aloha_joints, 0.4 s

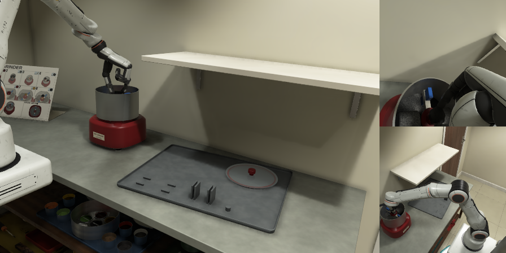R joints -23 27 90 -57 58 67, 714 167 1043, 0 1 -100, 82 -58 -1, 16, tips 14 38 176, 25 88 177, 9 64 89, -14 60 80, -31 59 72. Torso joints 569. Base. Camera -279 -826 1355, 81 49 -32, 54 -84 5
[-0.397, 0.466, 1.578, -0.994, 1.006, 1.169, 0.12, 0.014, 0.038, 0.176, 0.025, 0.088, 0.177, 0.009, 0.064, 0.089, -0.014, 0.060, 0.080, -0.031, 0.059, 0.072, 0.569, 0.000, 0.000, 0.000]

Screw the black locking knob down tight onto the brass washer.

[-0.446, 0.629, 1.323, -1.111, 1.470, 1.339, 0.01, 0.030, 0.073, 0.165, 0.027, 0.057, 0.165, 0.009, 0.064, 0.089, -0.014, 0.060, 0.080, -0.030, 0.059, 0.073, 0.569, 0.000, 0.000, 0.000]
